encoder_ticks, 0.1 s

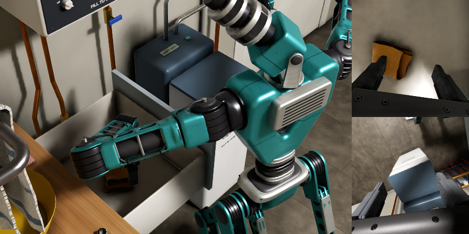R joints 103 52 -84 117 -75 101 -113, 380 -195 1018, 0 0 -100, 0 100 0, 94. L joints 63 77 -100 120 64 -63 124, 306 333 727, 0 0 -100, -96 27 0, 86. Torso joints 152. Camera -669 788 2041, 59 -38 -71, -54 -84 0
3220,2637,1091,3375,1190,3192,759,94,2769,2924,908,3415,2780,1332,3460,86,152

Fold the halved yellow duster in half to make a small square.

3220,2637,1091,3375,1190,3192,759,94,2768,2926,908,3416,2779,1333,3460,86,152
